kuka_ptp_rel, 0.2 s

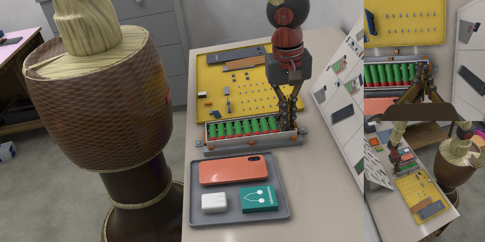R joints 18 28 36 94 0 22 -112, 527 -160 802, 0 0 -100, 100 8 0, 0. Torso joints 256. Camera 435 -822 1314, -20 79 -58, 98 11 -19

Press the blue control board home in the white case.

PTP_REL {A1 0.06, A2 -0.50, A3 0.02, A4 0.41, A5 0.08, A6 -0.03, A7 -0.14}
